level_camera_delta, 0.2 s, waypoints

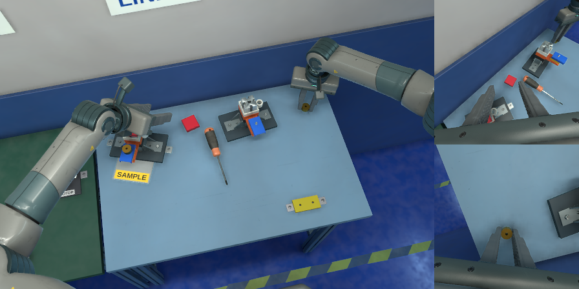R 253 1108 664, 0 100 0, -97 0 22, 25. L -186 925 539, 35 78 52, 88 -9 -47, 56. Base. Camera 1123, -3 90 43, 100 3 0

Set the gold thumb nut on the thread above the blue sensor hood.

R500493500500500500494 L500500500 B500500500
